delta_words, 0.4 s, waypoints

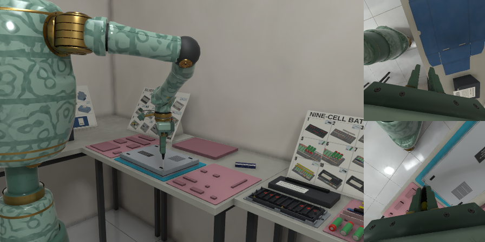R -73 386 1167, -1 100 0, -18 0 98, 12. L -760 307 1357, 0 100 1, -25 -1 97, 22. Base. Camera 506, 0 22 97, 100 -1 0

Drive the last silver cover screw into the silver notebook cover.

R up 2 near 1 tipnear 1 ccw 55 tipright 1 close 12 L right 0 B500500500
